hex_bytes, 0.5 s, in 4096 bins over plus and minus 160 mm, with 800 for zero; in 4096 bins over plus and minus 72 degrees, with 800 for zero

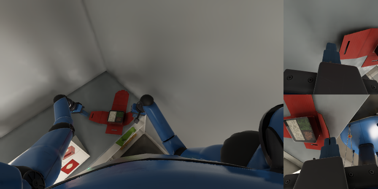R -50 783 327, -34 94 4, 93 35 -10, 1. L -428 875 368, 37 93 -4, 92 -37 -10, 0. Base. Camera 1753, 0 85 53, 100 0 0

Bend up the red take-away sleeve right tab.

8018E987E61D7FB7FCFFF800800800800800800FFF800800800
